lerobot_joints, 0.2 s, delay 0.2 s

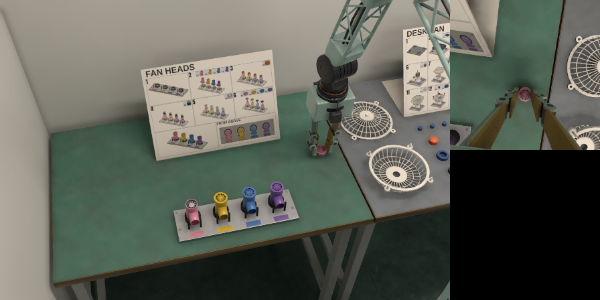R joints 75 51 114 0 15 15, 213 -677 839, 0 0 -100, -100 0 0, 38. Torso joints 215. Base. Camera 758 382 2144, -14 -64 -75, -98 22 -1
{"j1.pos": 74.8, "j2.pos": 50.8, "j3.pos": 113.8, "j4.pos": -0.1, "j5.pos": 15.2, "j6.pos": 15.4, "grip.pos": 21, "t1.pos": 215.1, "forward.pos": 0.0, "left.pos": 0.0, "turn_left.pos": 0.0}

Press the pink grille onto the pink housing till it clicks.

{"j1.pos": 68.5, "j2.pos": 46.5, "j3.pos": 114.3, "j4.pos": -0.3, "j5.pos": 19.2, "j6.pos": 21.9, "grip.pos": 17, "t1.pos": 215.2, "forward.pos": 0.1, "left.pos": -0.1, "turn_left.pos": 0.0}
